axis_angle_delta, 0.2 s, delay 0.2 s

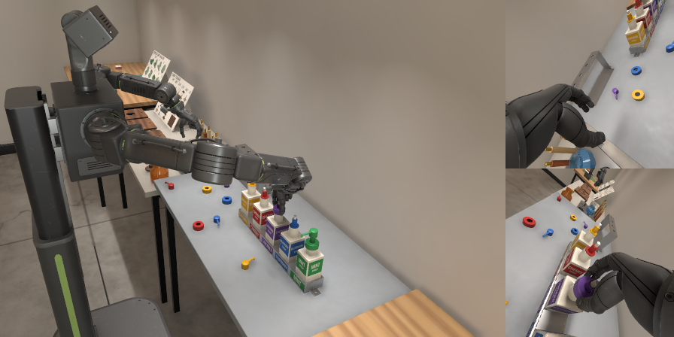R 539 -314 160, -1 -1 -100, 29 96 -2, 32, tips 12 16 104, 20 61 105, 5 61 105, -8 34 52, -17 33 48. L 452 268 203, 0 0 -100, -87 50 0, 45, tips 12 -11 104, 20 -68 105, 5 -68 106, -8 -34 55, -18 -33 50. Base. Camera -47 -1177 829, 43 78 -45, 88 -47 4

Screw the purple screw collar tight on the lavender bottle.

right position: 0.1 -0.1 0.0; rotation: 0.01 -0.01 -1.00 47.7; gripper: 1.7; thumb: 0.1 1.4 -0.3; index: -0.1 -0.7 -0.1; middle: 0.0 -0.8 -0.2; ring: 0.0 0.0 -0.3; little: 0.0 0.0 -0.3
left position: 0.1 0.0 0.0; gripper: 4.5; thumb: 0.0 0.0 0.0; index: 0.0 0.1 0.0; middle: 0.0 0.0 0.0; ring: 0.0 0.0 0.0; little: 0.0 0.0 0.0
base: 0.0 0.0 0.0
